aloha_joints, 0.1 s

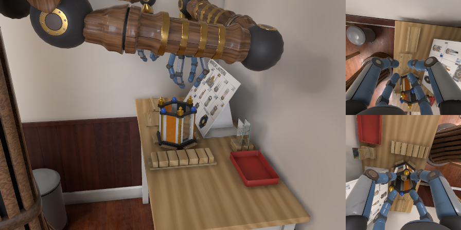R joints 36 81 -84 116 84 -99 -37, 584 -70 313, 1 0 -100, -45 89 -1, 60, tips 0 -40 179, 40 0 179, 0 40 179, -39 0 179. L joints 59 94 -95 103 92 -84 -112, 677 346 301, 0 -1 -100, 92 40 0, 39, tips 0 29 179, 29 0 179, 0 -29 179, -29 0 178. Torso joints 404. Camera -123 -893 694, 55 71 -44, 80 -60 3
[1.029, 1.635, -1.660, 1.801, 1.612, -1.460, -1.963, 0.20, 0.000, 0.029, 0.179, 0.029, 0.000, 0.179, 0.000, -0.029, 0.179, -0.029, 0.000, 0.178, 0.622, 1.419, -1.473, 2.032, 1.466, -1.726, -0.646, 0.31, 0.000, -0.040, 0.179, 0.040, 0.000, 0.179, 0.000, 0.040, 0.179, -0.039, 0.000, 0.179, 0.404]

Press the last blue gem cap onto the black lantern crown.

[1.029, 1.636, -1.660, 1.802, 1.612, -1.460, -1.962, 0.20, 0.000, 0.030, 0.178, 0.030, -0.001, 0.178, -0.001, -0.029, 0.178, -0.030, 0.000, 0.178, 0.623, 1.417, -1.474, 2.031, 1.471, -1.729, -0.648, 0.31, 0.000, -0.040, 0.179, 0.040, 0.000, 0.179, 0.000, 0.040, 0.179, -0.040, 0.000, 0.179, 0.404]
